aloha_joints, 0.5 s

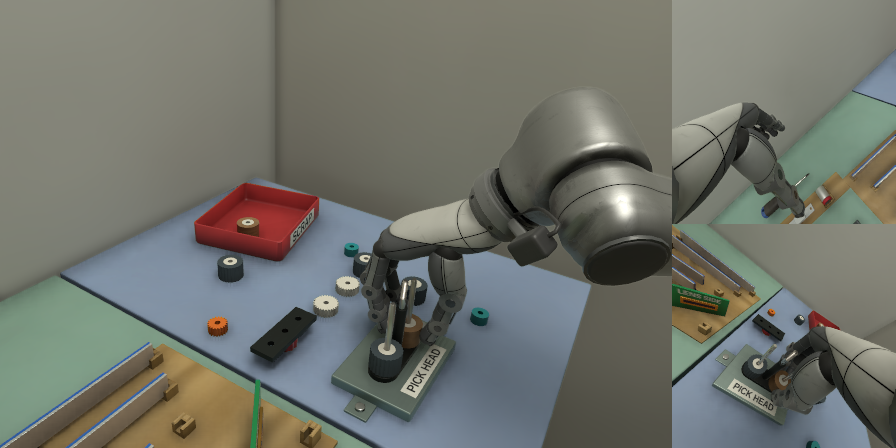R joints 3 45 -31 124 18 -67 38, 513 -286 888, 0 0 -100, 98 19 0, 26, tips 15 28 134, 25 71 135, 6 71 135, -11 67 131. L joints 42 38 -34 119 31 -100 55, 649 183 1101, 0 0 -100, -100 0 0, 104, tips 9 10 133, 25 -112 135, 6 -113 135, -11 -113 131. Torso joints 842. Base. Camera 302 77 1220, 58 -67 -48, -74 -67 5
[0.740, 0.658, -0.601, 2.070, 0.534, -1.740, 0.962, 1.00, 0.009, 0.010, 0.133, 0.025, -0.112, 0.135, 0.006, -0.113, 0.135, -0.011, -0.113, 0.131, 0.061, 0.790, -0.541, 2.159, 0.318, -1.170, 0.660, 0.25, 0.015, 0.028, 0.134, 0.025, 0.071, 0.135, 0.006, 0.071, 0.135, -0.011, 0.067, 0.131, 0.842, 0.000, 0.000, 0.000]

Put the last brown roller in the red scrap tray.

[0.740, 0.658, -0.601, 2.070, 0.533, -1.739, 0.962, 1.00, 0.009, 0.010, 0.133, 0.025, -0.112, 0.135, 0.007, -0.113, 0.135, -0.011, -0.113, 0.131, 0.074, 0.825, -0.505, 2.240, 0.355, -1.224, 0.679, 0.10, 0.016, 0.040, 0.132, 0.024, 0.065, 0.133, 0.006, 0.068, 0.134, -0.011, 0.066, 0.131, 0.843, 0.000, 0.000, 0.000]
